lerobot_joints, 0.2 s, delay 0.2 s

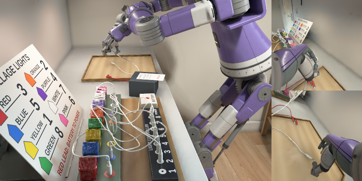R joints 93 68 -85 92 -89 38 163, 536 -307 54, 0 0 -100, 81 59 0, 33, tips 15 13 110, 15 80 111, 6 43 74, -10 40 66. L joints 97 3 -85 98 18 -115 157, 549 -74 173, 61 -29 -74, -42 -91 0, 0, tips 14 -36 106, 19 -56 110, 6 -45 63, -10 -42 56. Torso joints 424. Base. Camera 463 1141 465, -4 -92 -40, -100 5 -1
{"right_j1.pos": 93.2, "right_j2.pos": 68.3, "right_j3.pos": -84.6, "right_j4.pos": 92.5, "right_j5.pos": -89.0, "right_j6.pos": 37.8, "right_j7.pos": 162.9, "right_grip.pos": 35, "right_thumb_x.pos": 15.2, "right_thumb_y.pos": 13.3, "right_thumb_z.pos": 110.4, "right_index_x.pos": 15.1, "right_index_y.pos": 80.1, "right_index_z.pos": 111.3, "right_middle_x.pos": 6.3, "right_middle_y.pos": 43.4, "right_middle_z.pos": 74.3, "right_ring_x.pos": -9.9, "right_ring_y.pos": 40.3, "right_ring_z.pos": 65.8, "left_j1.pos": 97.2, "left_j2.pos": 3.0, "left_j3.pos": -84.7, "left_j4.pos": 97.6, "left_j5.pos": 18.4, "left_j6.pos": -114.6, "left_j7.pos": 157.0, "left_grip.pos": 0, "left_thumb_x.pos": 14.1, "left_thumb_y.pos": -36.1, "left_thumb_z.pos": 105.9, "left_index_x.pos": 18.5, "left_index_y.pos": -56.1, "left_index_z.pos": 109.9, "left_middle_x.pos": 6.2, "left_middle_y.pos": -44.7, "left_middle_z.pos": 63.4, "left_ring_x.pos": -10.0, "left_ring_y.pos": -42.3, "left_ring_z.pos": 55.6, "t1.pos": 423.7, "forward.pos": 0.0, "left.pos": 0.0, "turn_left.pos": 0.0}

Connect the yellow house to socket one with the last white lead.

{"right_j1.pos": 88.1, "right_j2.pos": 64.9, "right_j3.pos": -85.9, "right_j4.pos": 88.4, "right_j5.pos": -91.4, "right_j6.pos": 31.9, "right_j7.pos": 163.5, "right_grip.pos": 17, "right_thumb_x.pos": 16.5, "right_thumb_y.pos": 22.0, "right_thumb_z.pos": 106.6, "right_index_x.pos": 16.6, "right_index_y.pos": 68.2, "right_index_z.pos": 107.5, "right_middle_x.pos": 6.3, "right_middle_y.pos": 43.7, "right_middle_z.pos": 73.5, "right_ring_x.pos": -9.9, "right_ring_y.pos": 40.2, "right_ring_z.pos": 65.5, "left_j1.pos": 97.2, "left_j2.pos": 3.0, "left_j3.pos": -84.7, "left_j4.pos": 97.6, "left_j5.pos": 18.4, "left_j6.pos": -114.6, "left_j7.pos": 157.0, "left_grip.pos": 0, "left_thumb_x.pos": 20.1, "left_thumb_y.pos": -57.4, "left_thumb_z.pos": 92.6, "left_index_x.pos": 23.6, "left_index_y.pos": -34.7, "left_index_z.pos": 93.6, "left_middle_x.pos": 6.2, "left_middle_y.pos": -44.7, "left_middle_z.pos": 63.3, "left_ring_x.pos": -9.9, "left_ring_y.pos": -41.9, "left_ring_z.pos": 56.2, "t1.pos": 423.6, "forward.pos": 0.0, "left.pos": 0.2, "turn_left.pos": 0.0}
